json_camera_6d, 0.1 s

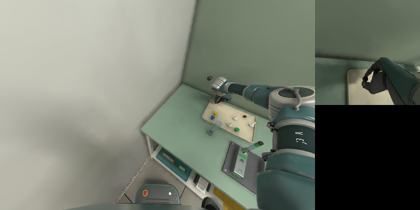R 447 -24 774, 1 64 77, 95 -25 20, 5, tips 15 32 125, 16 60 126, 6 44 68, -10 40 60, -21 40 54. Base. Camera 1476, 0 -64 -77
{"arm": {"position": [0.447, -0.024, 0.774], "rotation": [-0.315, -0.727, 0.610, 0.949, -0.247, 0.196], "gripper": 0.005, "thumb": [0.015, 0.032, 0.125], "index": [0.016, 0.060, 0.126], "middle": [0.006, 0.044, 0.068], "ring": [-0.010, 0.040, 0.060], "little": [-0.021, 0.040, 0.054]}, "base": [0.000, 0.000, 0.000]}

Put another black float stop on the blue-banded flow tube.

{"arm": {"position": [0.434, -0.023, 0.732], "rotation": [-0.315, -0.726, 0.611, 0.949, -0.246, 0.197], "gripper": 0.000, "thumb": [0.016, 0.039, 0.123], "index": [0.017, 0.052, 0.124], "middle": [0.006, 0.044, 0.065], "ring": [-0.010, 0.041, 0.058], "little": [-0.021, 0.040, 0.053]}, "base": [0.000, 0.000, 0.000]}
